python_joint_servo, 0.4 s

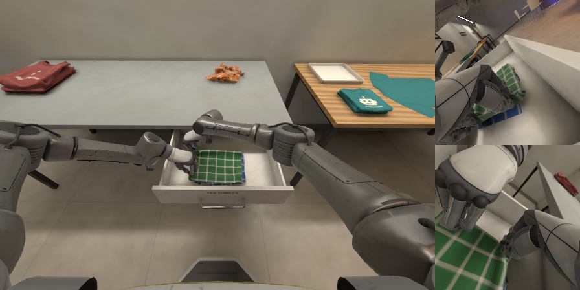R joints 66 12 -75 62 86 -47 -31, 666 123 700, 0 -5 -100, 9 99 -5, 0, tips 16 37 135, 24 52 135, 7 54 136, -11 51 131. L joints 63 53 -105 87 -19 26 71, 544 125 700, 0 -19 -98, 0 98 -19, 0, tips 17 -40 135, 26 -53 136, 6 -57 136, -11 -52 131. Torso joints 668. Base. Head 0 49. Camera 135 2 1363, 66 0 -75, 0 -100 0
right.servo_j([1.159, 0.207, -1.303, 1.077, 1.496, -0.816, -0.533])
right.gripper.move(0.000)
right.move_thumb(0.016, 0.037, 0.135)
right.move_index(0.024, 0.052, 0.135)
right.move_middle(0.007, 0.054, 0.136)
right.move_ring(-0.011, 0.051, 0.131)
left.servo_j([1.093, 0.932, -1.834, 1.524, -0.330, 0.462, 1.239])
left.gripper.move(0.000)
left.move_thumb(0.017, -0.040, 0.135)
left.move_index(0.026, -0.053, 0.136)
left.move_middle(0.006, -0.057, 0.136)
left.move_ring(-0.011, -0.052, 0.131)
torso.move(0.668)
base.move(0.000, 0.000, 0.000)
head.move(-0.001, 0.849)

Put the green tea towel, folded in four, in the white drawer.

right.servo_j([1.161, 0.153, -1.289, 1.003, 1.510, -0.813, -0.569])
right.move_thumb(0.019, 0.059, 0.127)
right.move_index(0.022, 0.043, 0.131)
right.move_middle(0.006, 0.049, 0.133)
left.servo_j([1.146, 0.940, -1.902, 1.529, -0.362, 0.445, 1.287])
left.move_thumb(0.019, -0.060, 0.127)
left.move_index(0.022, -0.042, 0.130)
left.move_middle(0.006, -0.050, 0.132)
left.move_ring(-0.011, -0.051, 0.131)
head.move(0.000, 0.849)
